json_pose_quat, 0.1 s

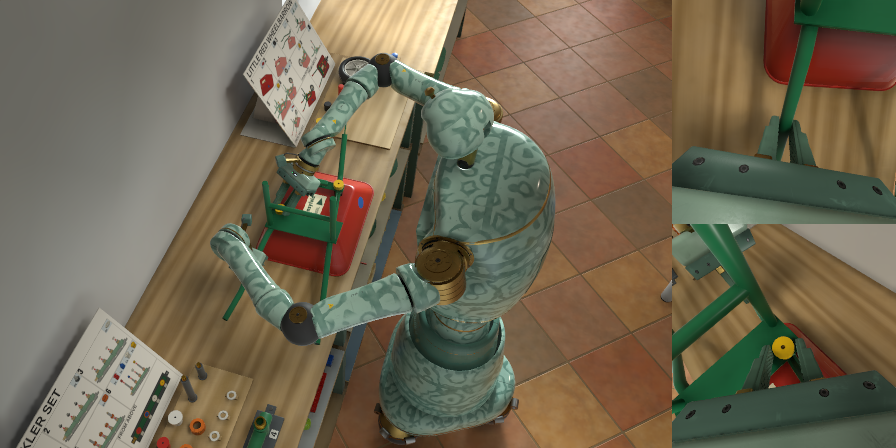R 536 14 956, 33 56 -76, 86 -51 0, 33. L 562 178 896, -5 -34 -94, -99 14 0, 15. Base. Camera 68 1038 2391, 17 -57 -80, -96 -30 0
{"right": {"position": [0.536, 0.014, 0.956], "rotation": [0.171, -0.816, -0.463, -0.299], "gripper": 0.033}, "left": {"position": [0.562, 0.178, 0.896], "rotation": [0.133, 0.645, -0.744, 0.115], "gripper": 0.015}, "base": [0.000, 0.000, 0.000]}

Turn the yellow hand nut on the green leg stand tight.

{"right": {"position": [0.538, 0.014, 0.959], "rotation": [0.219, -0.733, -0.584, -0.270], "gripper": 0.041}, "left": {"position": [0.562, 0.179, 0.897], "rotation": [0.131, 0.644, -0.745, 0.114], "gripper": 0.000}}
